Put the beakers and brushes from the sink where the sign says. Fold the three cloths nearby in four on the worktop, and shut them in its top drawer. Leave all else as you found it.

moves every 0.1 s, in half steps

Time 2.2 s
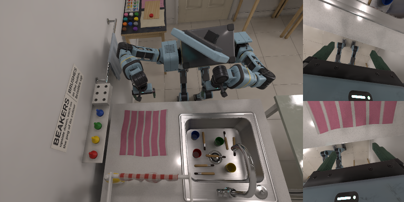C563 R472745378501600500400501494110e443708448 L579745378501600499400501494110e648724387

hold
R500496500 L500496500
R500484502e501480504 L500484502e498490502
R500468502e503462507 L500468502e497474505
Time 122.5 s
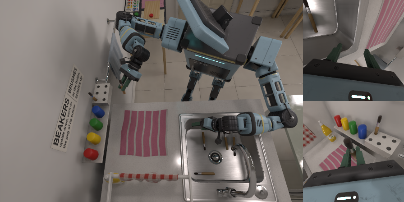C563 R443696369440552439429499570015e449673474 L550747327443579521422439516068e655725325

R425502527501534496500e497508495 L521532488473518494500
R427500527503534497500 L521532486473518494500
R427502527503532495500 L521532486473520492500
R429500528501532496500 L521534488475520493500
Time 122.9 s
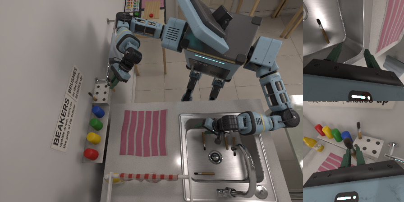C563 R426697375429555456448500585015e449674473 L555754324449585512423449539068e658725326

R429500528501532496500 L521532486475520495500
R431502524501530496500 L520534484477520493500
R436504513501524496500 L519536477480522490500
R442508502500514498500 L516538473482524488500
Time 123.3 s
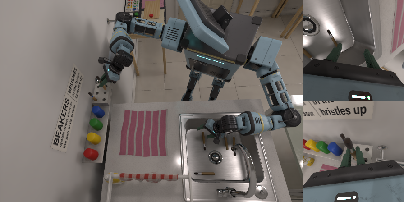C563 R411697380423558473467501594015e449672471 L559762320455589504429462559068e660726327

R446510493500506500500 L514540470484526486500
R452510488 L516540471487528485500
R462508488 L517540469487528485500
R473506490 L517540467487526485500
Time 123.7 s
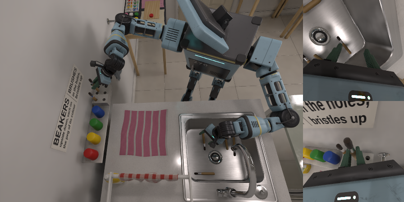C563 R402699378422558475470501595015e449672468 L562769315464593502438474574068e657726326

R485504495 L515540468485526485500
L515540468484526486500
L515538466486526487500
L517540467487526485500e485496495
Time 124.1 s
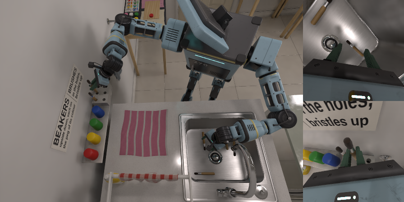C563 R399700377422558475470501595015e448672467 L565778308475597498452489587068e655727326

L515538466487526485500
L515538468487528485500
L515538466486528487500
L514538464486526487500
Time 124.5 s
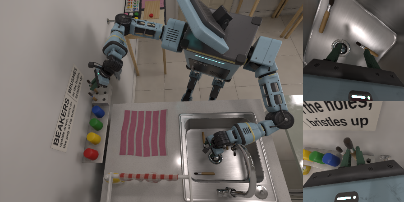C563 R399700377422558475470501595015e448673467 L569788299486599492473504596068e651727325

L510536453493524486500
L507532440499522487500
L503528427506520489500
R500500500 L502526423508518490500
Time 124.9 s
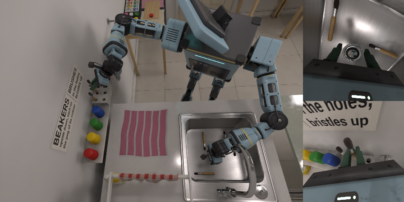C563 R399700377422558475470501595015e448673467 L571795287494600493490507599068e643727324

L501524429508516491500
L501524437508514493500
L500526451507510495500
L500534469503506497500
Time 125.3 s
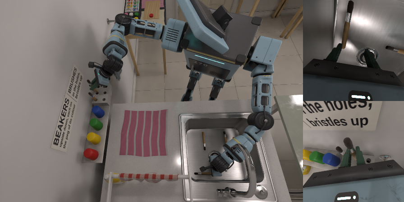C563 R399700377422558475470501595015e448673467 L571800273499600500500500600068e627728325

L499534484501504496500
L501526494
L498516498
L500512500
